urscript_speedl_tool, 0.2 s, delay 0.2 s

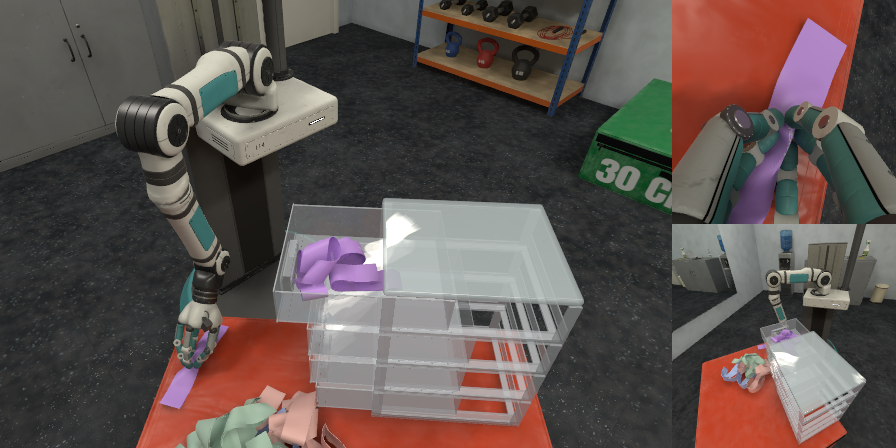R -354 992 642, -19 76 -62, -84 20 50, 16, tips 0 -14 148, 15 -5 149, 10 12 149, -7 16 147, -11 -5 148. Camera 1464, 0 65 76, 100 0 0

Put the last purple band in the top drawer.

speedl(in_tool([0.047, -0.015, -0.064, 0.00, 0.00, 0.00]), a=5)
rq_move(220)
set_thumb([0.000, 0.016, -0.015])
set_index([-0.013, 0.004, -0.018])
set_middle([-0.011, -0.019, -0.023])
set_ring([0.010, -0.011, -0.021])
set_little([0.022, -0.001, -0.023])
